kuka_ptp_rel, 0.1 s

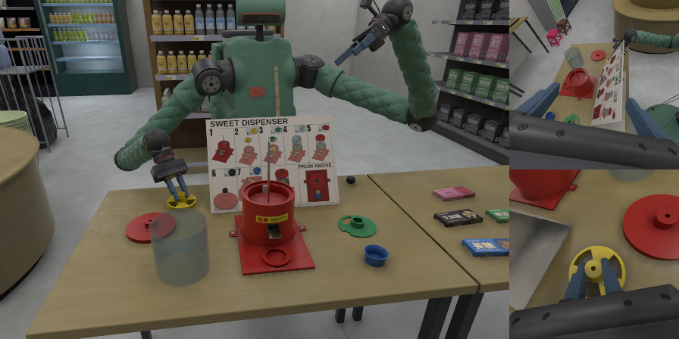R joints -18 45 23 137 -123 75 -1, 553 -444 33, 64 26 -72, 38 -93 1, 24. L joints 68 36 -28 120 -77 85 -29, 631 77 457, 9 -81 -58, -93 14 -34, 110. Torso joints 543. Camera 1517 -506 556, -86 28 -42, 31 95 -1

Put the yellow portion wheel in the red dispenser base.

R: PTP_REL {A1 0.51, A2 0.66, A3 0.66, A4 0.44, A5 0.88, A6 0.85, A7 0.70}
R: GRIP(14.1)
